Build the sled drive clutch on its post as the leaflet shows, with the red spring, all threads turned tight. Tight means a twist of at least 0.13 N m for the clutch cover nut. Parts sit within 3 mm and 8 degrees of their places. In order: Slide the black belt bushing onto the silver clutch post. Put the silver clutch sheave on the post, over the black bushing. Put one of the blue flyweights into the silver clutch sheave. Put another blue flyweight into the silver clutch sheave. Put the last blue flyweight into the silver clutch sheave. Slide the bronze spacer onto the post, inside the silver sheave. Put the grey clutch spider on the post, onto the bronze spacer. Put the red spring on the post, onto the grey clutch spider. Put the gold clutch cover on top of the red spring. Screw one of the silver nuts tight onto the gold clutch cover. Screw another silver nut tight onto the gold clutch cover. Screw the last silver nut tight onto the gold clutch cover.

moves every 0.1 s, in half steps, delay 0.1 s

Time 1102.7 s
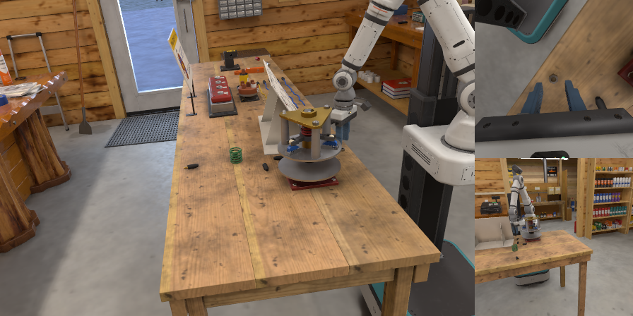C526 R583648561499600501431500428036e626510538

R500500500
R500506500
R502512501
R500520500498500499500
R500528500
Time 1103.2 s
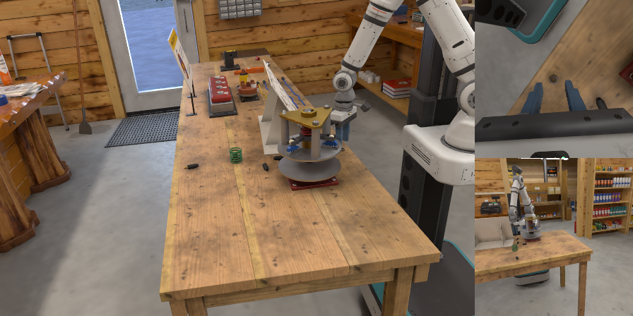C526 R583650561499600501431500428036e625511539

R500530500
R501526498
R501518498
R500510500
R500504500
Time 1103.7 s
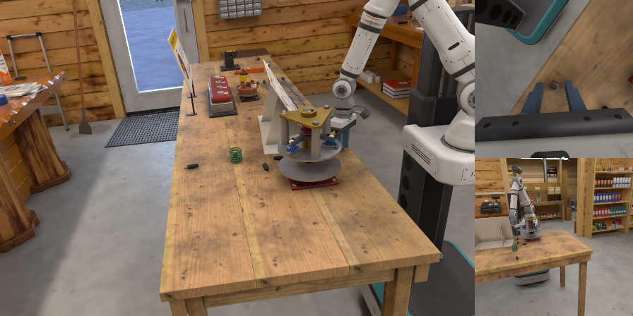C526 R583656561500600500431500428036e621514542

hold
R500500500500500500464
hold
R500500500
hold
hold
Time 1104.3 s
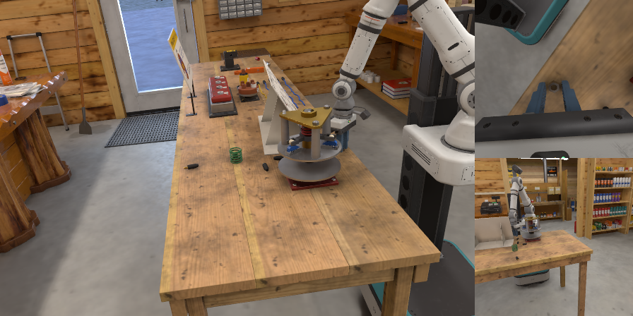C526 R583656561500600500431500428021e620515542

hold
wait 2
R500496500
R500492500
R500484500
R498474499500498500500
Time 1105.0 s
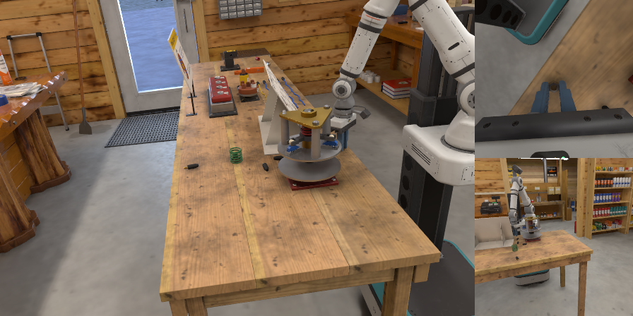C526 R583655561500600500431500428016e621514542

R495458497500492500500
R491442496500486500500
R482424495500478500500
R474410492500470500500
R467398487500460500500
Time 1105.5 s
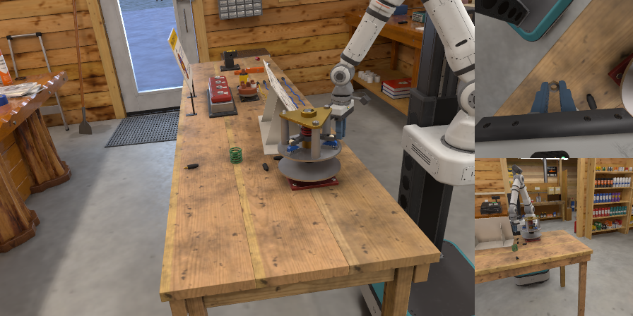C526 R580641560499600500440500420016e629509536

R461392486500452500500
R455386484498446499500
R452386482498442499500
R449390479500440500500
R442396475499440502500
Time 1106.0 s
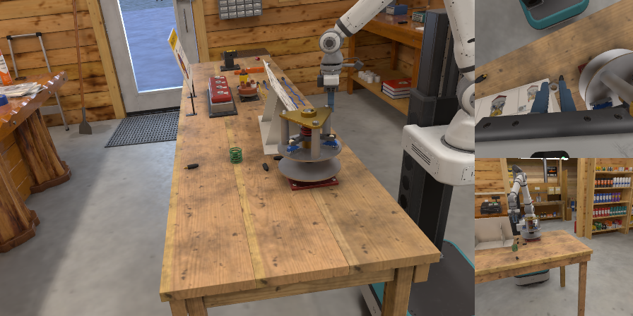C526 R570612556500600500483500402016e640502527

R434406469499438502500
R427418462500436500500
R421438453500434500500
R415456444500432500500
R412478434499430502500
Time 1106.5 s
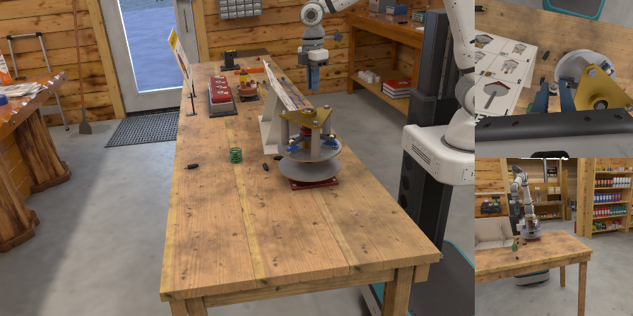C526 R552591546500600500539500408016e639502524

R411494429499432502500
R418510429499436502500
R426520435500442500500
R441524445500452500500
R454522454499464502500
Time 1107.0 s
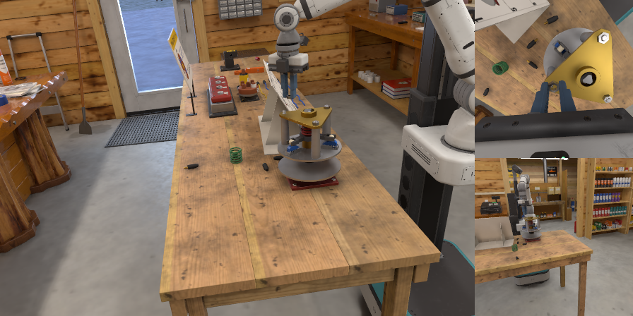C526 R531591528500600500583500444016e622509520

R470516470499474502500
R482510480499484502500
R491506492500492500500
R497502498500498500500
hold
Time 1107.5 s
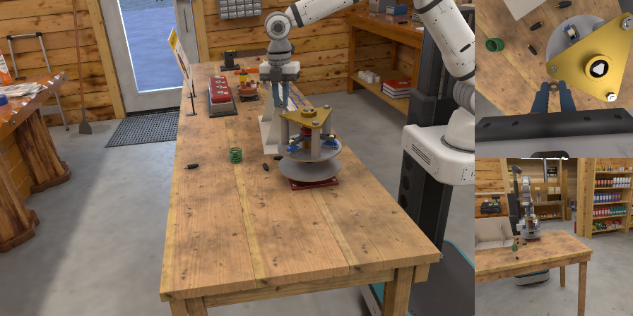C526 R525594522500600500591500459016e615513518

R500498500
R502500501
R504504505
R506508512
R510514517
R512518521
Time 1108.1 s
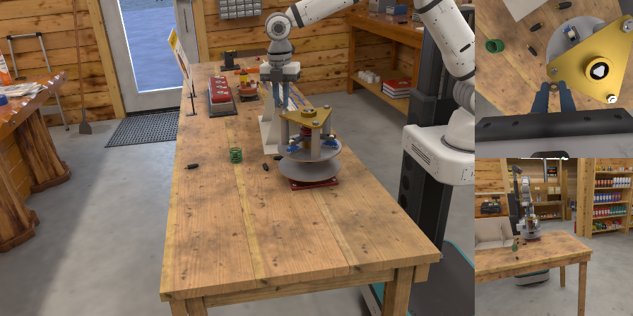C526 R526595523499600500591501459016e616513518

R510514517
R506508509
hold
R500502500
hold
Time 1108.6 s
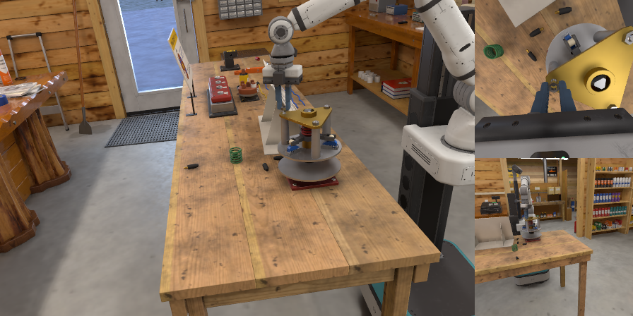C526 R528598526499600500591501459016e617513519

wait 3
R500502500
R500506500
R500510500
R500510500
R500498500
hold
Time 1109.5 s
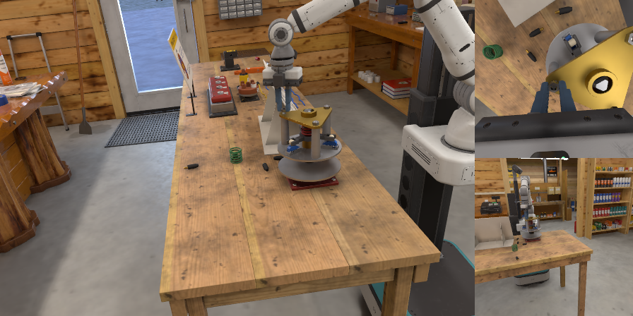C526 R528600526499600500591500459016e616513519

hold
hold
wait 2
R501496498
R499494497
R498492496
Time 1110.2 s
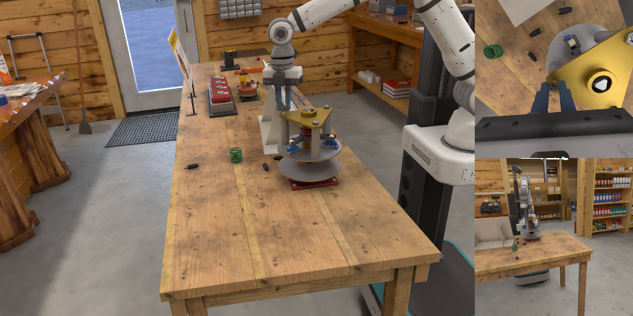C526 R528599526499600500591500459016e616513519

R496492492
R492490487
R491492484
R495494487
R497496491
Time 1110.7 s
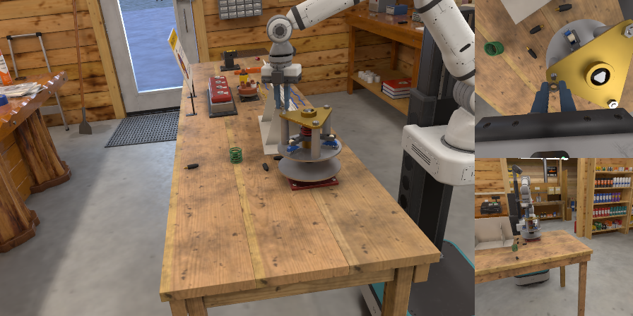C526 R526597524499600500591501459016e616513518

hold
hold
hold
R501502506
R503504509
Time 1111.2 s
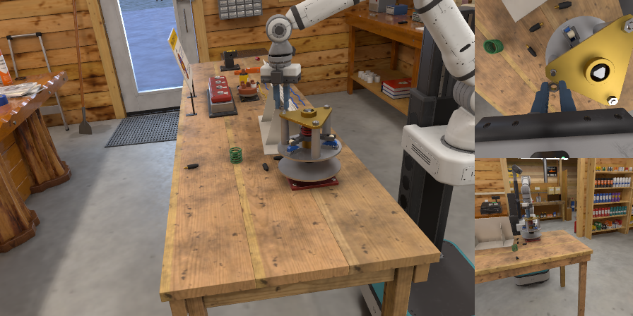C526 R526596522499600500591501459016e616513518

R507508515
R510508517502500501500
R507508515
hold
R499502502
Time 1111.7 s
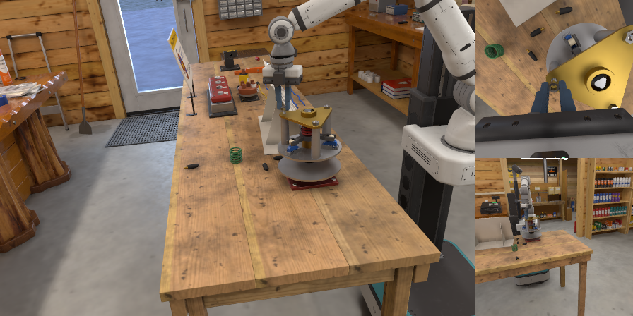C526 R528598526499600500591501459016e617512519

hold
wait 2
R503502499
R503504499
R503506499
R500508500
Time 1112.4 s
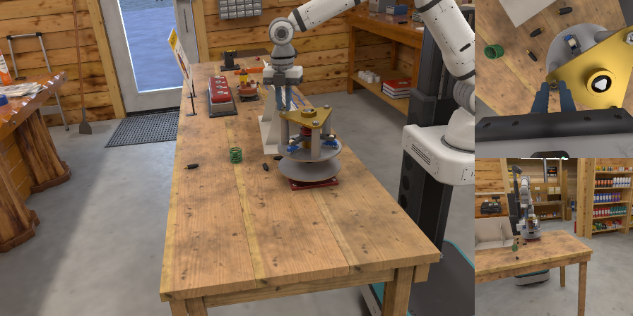C526 R528599526499600501591501459016e617512519

R500510500
R500510500
R500508500
R500500500
hold
hold
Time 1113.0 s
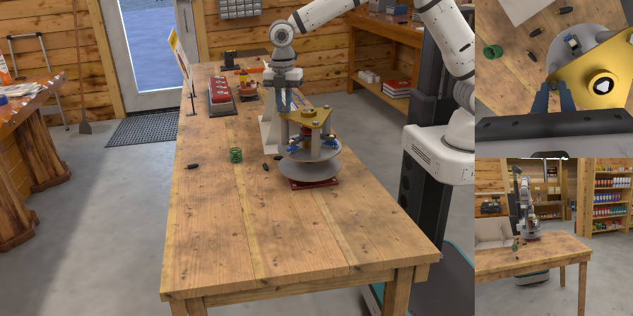C526 R528600526499600501591501459016e616513519

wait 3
R501500498
R501500498500504500500
R501500498498526499500
R501500498498554499500
R501500498500582500500
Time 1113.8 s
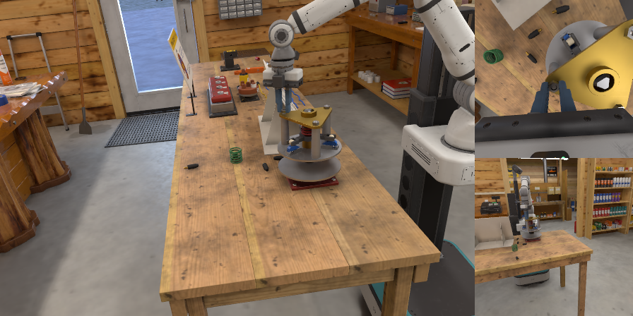C526 R528600526499600500585501448016e616513519

R501500498500602500500
R501500498500610500500
R501500498500612500500
R501500498500614500500
R501500498500614500500
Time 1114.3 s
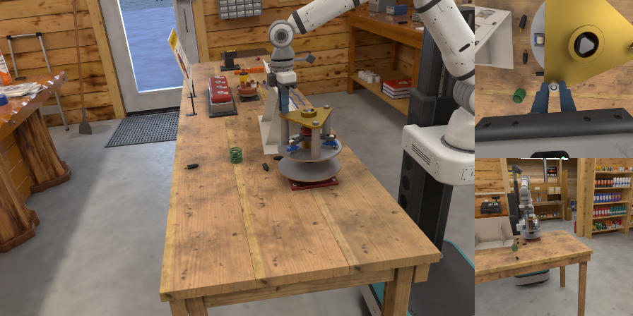C526 R528601526499600501511501401016e616513519

R501500498498612499500
R502500497498612499500
R502500497500612500500
R502500497500612500500
R502500497500614500500
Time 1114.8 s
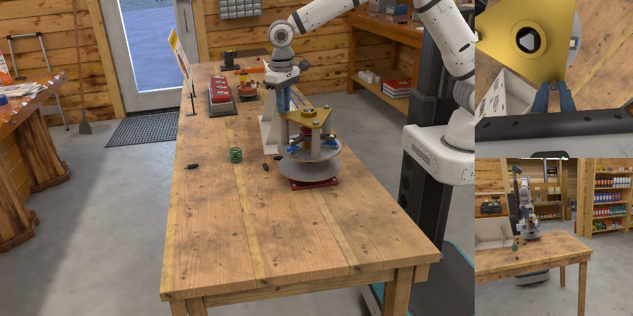C526 R528601526499600501422500437016e616513519

R502500497500614500500
R502500497500612500500
R501500498500612500500
R499500497500612500500
R499500497500614500500
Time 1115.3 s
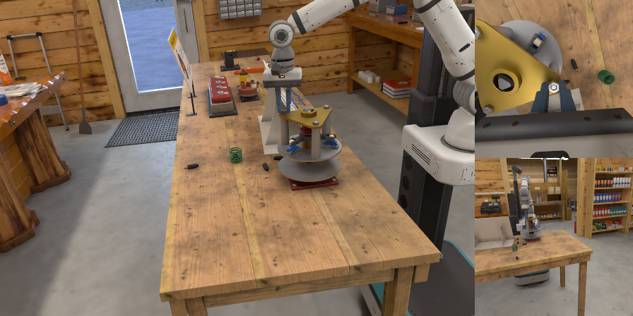C526 R528601526499600501405499532016e616513519

R499500497500612500500
R499500497500610500500
R499500497500592500500
R499500497500570500500
R498500499500540500500
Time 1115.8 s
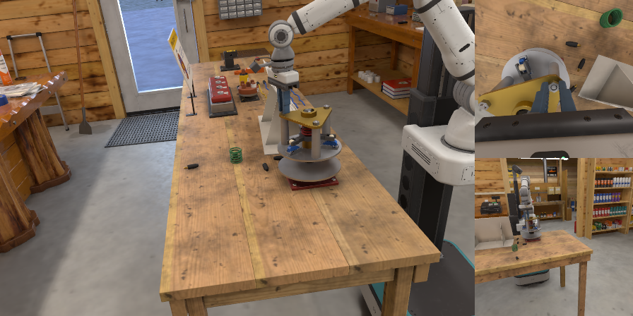C526 R528601526500600501468499595016e616513519

hold
hold
hold
R498500499499500502510
hold
hold
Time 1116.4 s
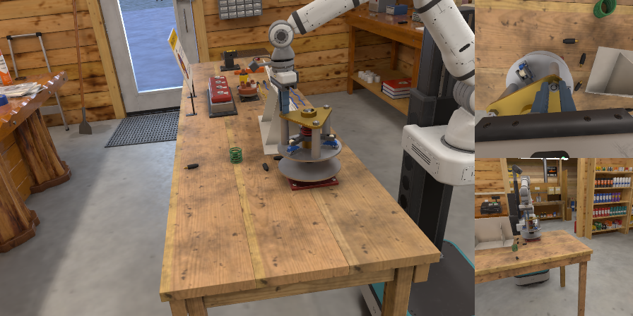C526 R528601526499600500480500598016e616513519

R498500499500498500500
R500500500
hold
R500500500500486500500
R500500500500460500500
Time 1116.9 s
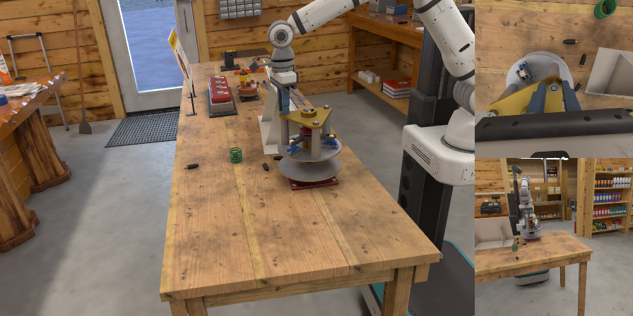C526 R528601526499600500478500598026e616513519

R500500500500432500500
R500500500500408500500
R500500500500394500500
R501500498500390500500
R501500498500388500500
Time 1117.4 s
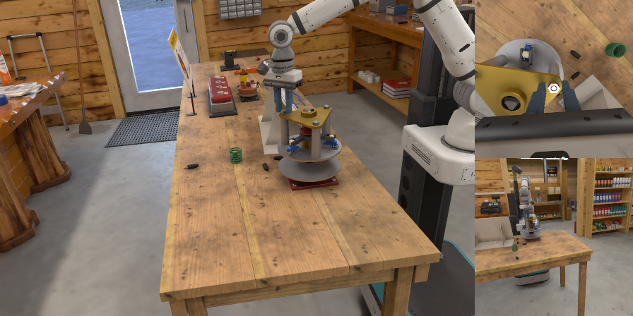C526 R528601526499600500419499558026e616513519

R500498500500388500500
R500498500500388500500
R500500500500390500500
R500500500500390500500
R500500500500388500500
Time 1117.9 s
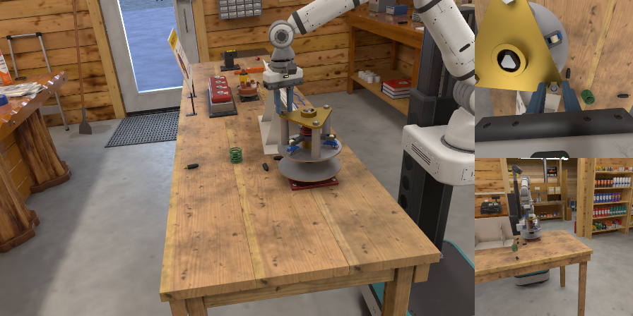C526 R528601526499600500407499464026e616513519

R502500501500388500500
R502500501500388500500
R500500500500390500500
R498500499501390498500
R500500500501388498500
